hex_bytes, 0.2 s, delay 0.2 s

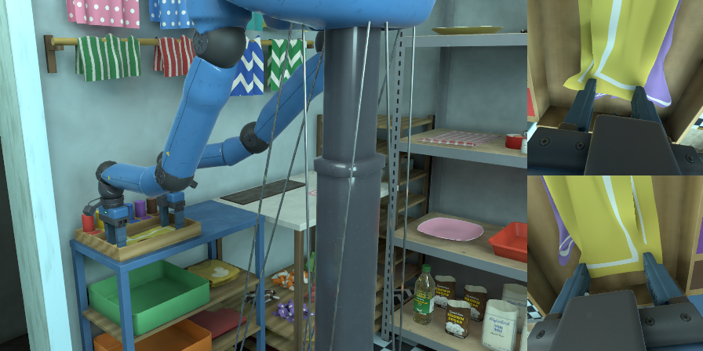R -316 572 1602, 0 100 0, -73 0 68, 71. L -459 571 1440, 1 100 0, 73 -1 -68, 48. Base. Camera 1323, 0 24 97, 100 1 0

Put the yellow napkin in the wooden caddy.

8008008008008008003D88057E47FF8037FF8016A7800800800
